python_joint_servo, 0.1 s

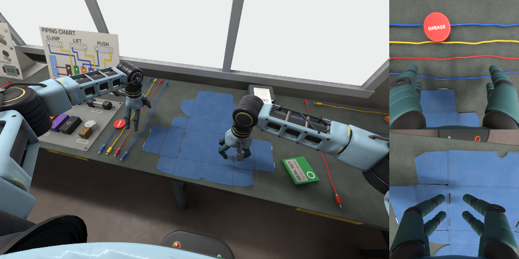R joints 75 29 -89 99 76 -86 -23, 446 -66 61, 0 0 -100, -6 100 0, 31, tips 18 -24 131, 19 24 131, -19 24 131, -19 -24 131. L joints 83 47 -98 70 -97 79 23, 561 359 54, 1 14 -99, 100 -4 0, 112, tips 19 70 129, 19 -72 128, -19 -72 128, -19 72 128. Torso joints 666. Base. Head 11 52. Camera 128 16 579, 61 12 -79, 20 -98 0
right.servo_j([1.314, 0.502, -1.551, 1.725, 1.329, -1.499, -0.398])
right.gripper.move(0.031)
right.move_thumb(0.018, -0.024, 0.131)
right.move_index(0.019, 0.024, 0.131)
right.move_middle(-0.019, 0.024, 0.131)
right.move_ring(-0.019, -0.024, 0.131)
left.servo_j([1.457, 0.827, -1.714, 1.228, -1.701, 1.379, 0.398])
left.gripper.move(0.112)
left.move_thumb(0.019, 0.070, 0.129)
left.move_index(0.019, -0.072, 0.128)
left.move_middle(-0.019, -0.072, 0.128)
left.move_ring(-0.019, 0.072, 0.128)
torso.move(0.666)
base.move(0.000, 0.000, 0.000)
head.move(0.196, 0.900)

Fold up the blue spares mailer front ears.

right.gripper.move(0.032)
right.move_thumb(0.019, -0.024, 0.131)
left.move_thumb(0.019, 0.066, 0.131)
left.move_index(0.019, -0.066, 0.130)
left.move_middle(-0.019, -0.067, 0.130)
left.move_ring(-0.019, 0.066, 0.131)
